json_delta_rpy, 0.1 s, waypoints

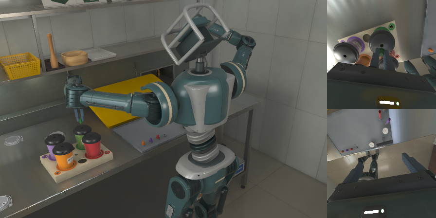R 401 -338 434, 0 0 -100, 0 -100 0, 110. L 542 354 204, 0 0 -100, -48 -88 0, 13. Base. Camera -814 840 902, 72 -55 -43, -61 -79 -2

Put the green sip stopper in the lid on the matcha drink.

{"right": {"position": {"x": 0.1, "y": 0.4, "z": 0.0}}, "left": {"position": {"x": 0.0, "y": 0.0, "z": -15.0}, "rotation": {"roll": 0.4, "pitch": -0.1, "yaw": -0.4}, "grip": 0.08}, "base": {"forward": -0.2, "left": 0.3, "turn_left": 0.0}}
